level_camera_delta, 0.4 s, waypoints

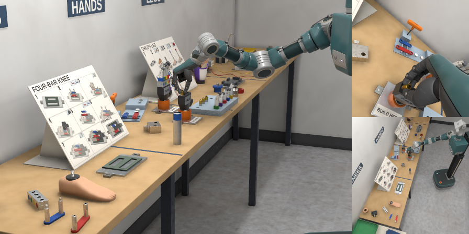R 25 490 2213, -1 100 2, -93 -1 36, 6, tips 14 35 124, 24 54 125, 6 56 125, -10 43 56, -22 41 51. Base. Camera 1408, 0 26 96, 100 0 0

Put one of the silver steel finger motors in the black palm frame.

R500508500500500500494t501508498i499495498m500496498r500499500l500500500 B500500500
